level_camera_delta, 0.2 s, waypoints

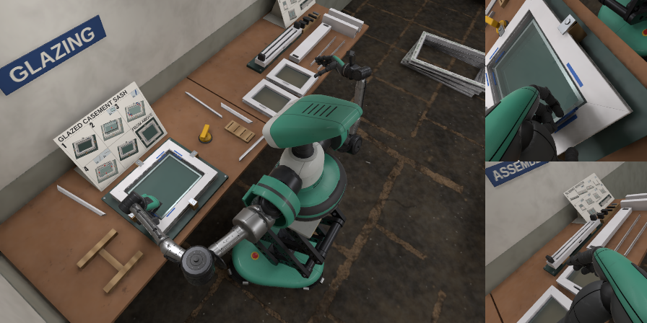R 400 960 1162, -84 52 15, 18 0 98, 96, tips 15 -12 123, 21 106 124, 4 106 125, -13 107 122, -28 104 102. L -319 1193 493, -28 94 -18, -52 -31 -80, 30, tips 15 -15 108, 16 -75 109, 7 -44 74, -10 -40 66, -22 -39 59. Base. Camera 1263, 4 84 54, 100 -5 0

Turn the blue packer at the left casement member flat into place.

R500500501 L498498497500500500502t499500500i499496501m500500500r500500500l500500500 B500500500
